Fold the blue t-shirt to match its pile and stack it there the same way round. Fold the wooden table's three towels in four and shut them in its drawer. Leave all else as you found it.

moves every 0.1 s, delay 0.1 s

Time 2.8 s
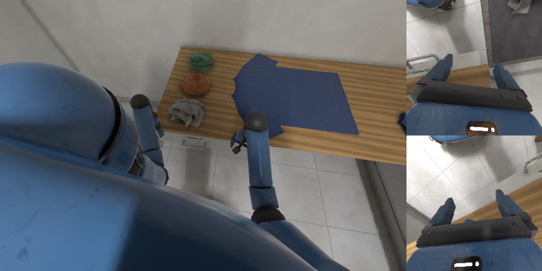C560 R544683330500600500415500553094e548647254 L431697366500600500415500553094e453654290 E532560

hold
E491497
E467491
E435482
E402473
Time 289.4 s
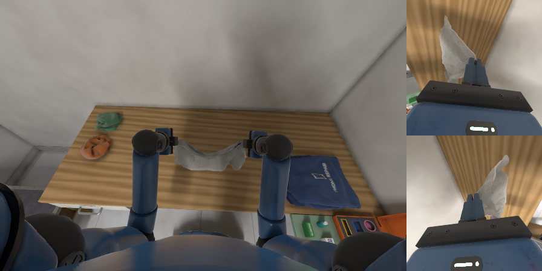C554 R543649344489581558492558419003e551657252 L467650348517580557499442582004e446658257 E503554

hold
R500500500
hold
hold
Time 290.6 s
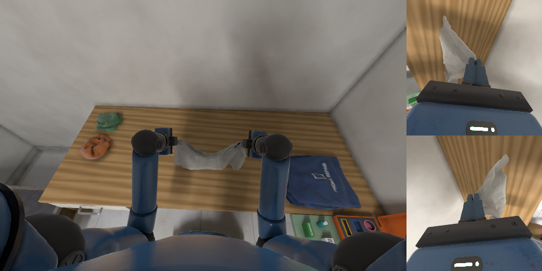C554 R542650344489581558492558419003e551657252 L467649348517580557499442582004e446658257 E503554

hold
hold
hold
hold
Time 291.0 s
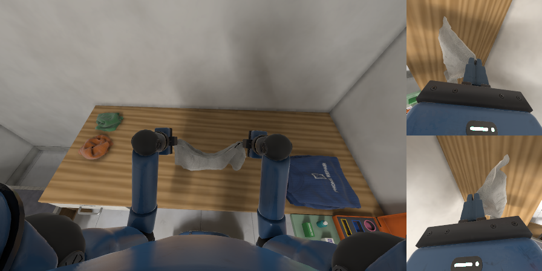C554 R542650344489581558492558419003e551657252 L467649348517580557499442582004e446658257 E503554

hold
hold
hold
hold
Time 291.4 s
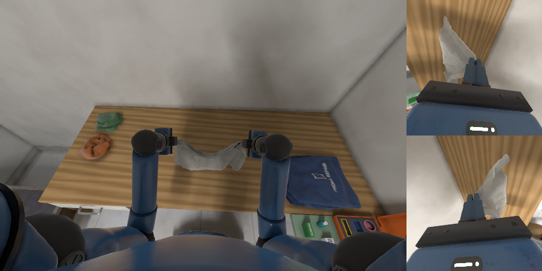C554 R542650344489581558492558419003e551657252 L467649348517580557499442582004e446658257 E503554

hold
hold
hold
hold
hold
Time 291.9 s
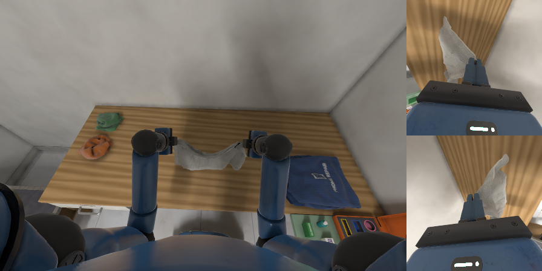C554 R542649344489581558492558419003e551657252 L467649348517580557499442582004e446658257 E503554

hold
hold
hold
R502503498 L498503498
R503508495499500501500 L496508496499501499500
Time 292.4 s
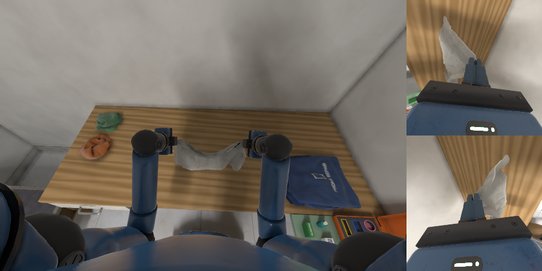C554 R543650344489580558492558419003e551657252 L467650348517580557499442582004e446658257 E503554

R505513492497499502500 L494513493497501498500
R507517490496499502500 L493517491496501498500
R508518490496499502500 L492519490496501499500
R507518490496500502500 L492518491496501499500
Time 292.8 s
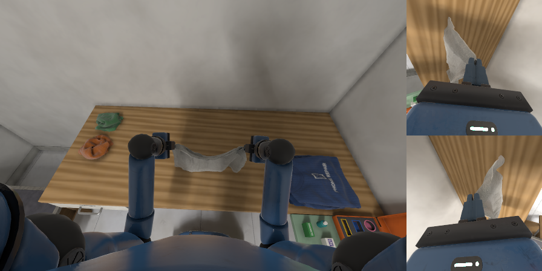C554 R545656341486583554491554416003e552658248 L464656345519582553499446584004e445658253 E503554

R505515492496500502500 L494514493496501499500
R504510495 L496510495497501499500
R502505498 L498505497
R501501499499500500500
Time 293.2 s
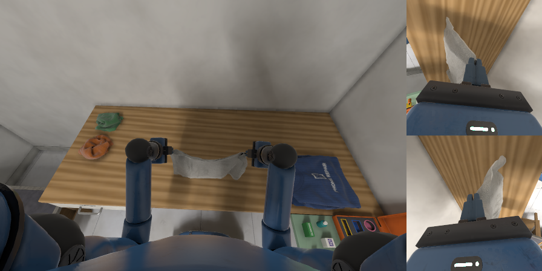C554 R547662338484585551491550414003e552658243 L461662342521585549499450587004e444658248 E503554

hold
hold
R500500500
hold
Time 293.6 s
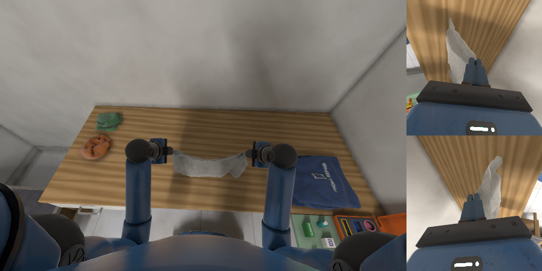C554 R547662338484585550491549413003e552658243 L461662342521585549499450587004e444658248 E503554

L500500500
hold
hold
hold
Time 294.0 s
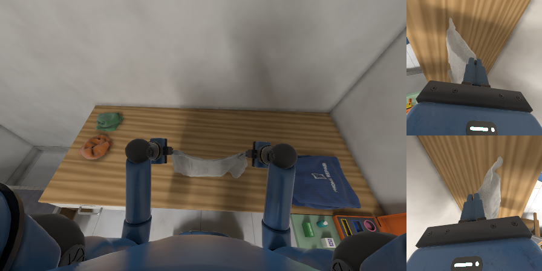C554 R547662338484585550491549413003e552658243 L461662342521585549499450587004e444658248 E503554

hold
hold
hold
hold
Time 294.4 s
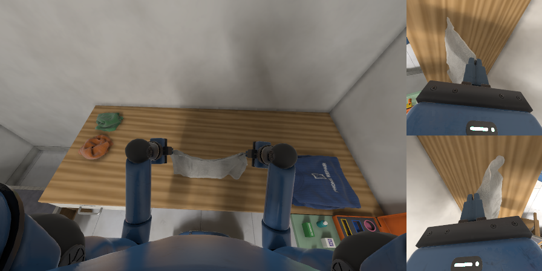C554 R547662338484585550491549413003e552658243 L461662342521585549499450587004e444658248 E503554

hold
hold
hold
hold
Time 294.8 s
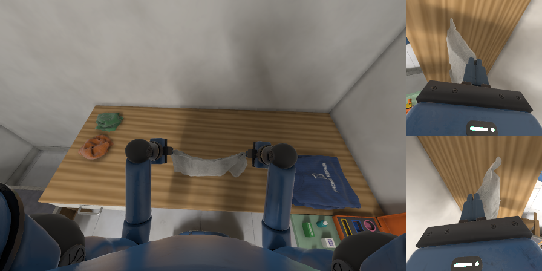C554 R547662338484585550491549413003e552658243 L461662342521585549499450587004e444658248 E503554

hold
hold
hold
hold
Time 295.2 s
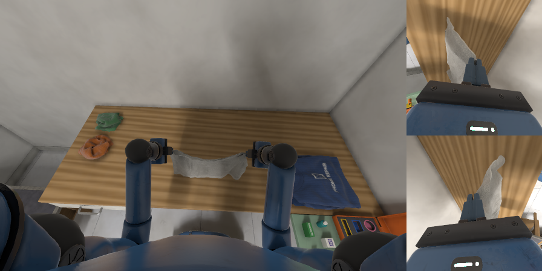C554 R547662338484585550491549413003e552658243 L461662342521585549499450587004e444658248 E503554

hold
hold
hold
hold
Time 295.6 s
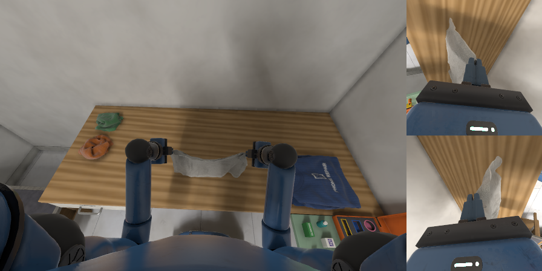C554 R547662338484585550491549413003e552658243 L461662342521585549499450587004e444658248 E503554

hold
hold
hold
R500503494 L499503494499500500500
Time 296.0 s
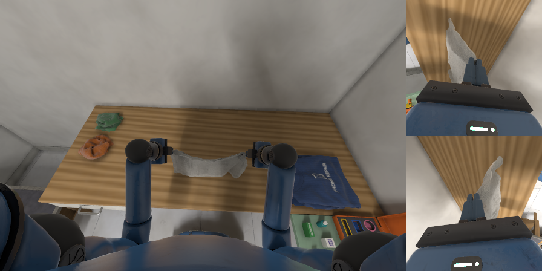C554 R547662338484585550491549413003e552658243 L461662342521585549499450587004e444658248 E503554

R501508487499500500500 L498508487498500500500
R501512484498500500500 L498512485497500500500
R501515487497500501500 L498515487497501500500
R502519497496500501500 L498519496497501500500
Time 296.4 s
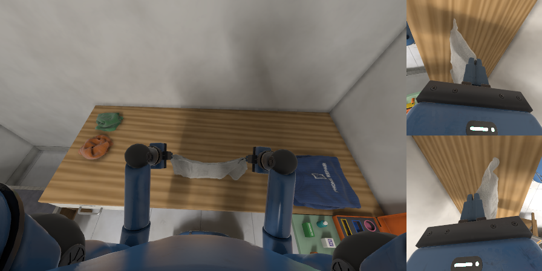C554 R547666333484586548491547412003e551658238 L461666337521586546499453588004e444658243 E503554

R502521508497500500500 L499522507497500500500
R501522517498499500500 L500522517497500500500
R501521521498499500500 L501520522
R501518522 L501518522
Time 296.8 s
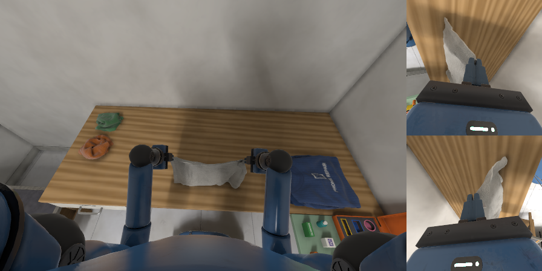C554 R548675337483588544492544410003e551658238 L460675341522588543500456590004e444658243 E503554

R501516521 L501516522
R501515521 L501515522
R501514522 L501514522
R501514523 L501514523
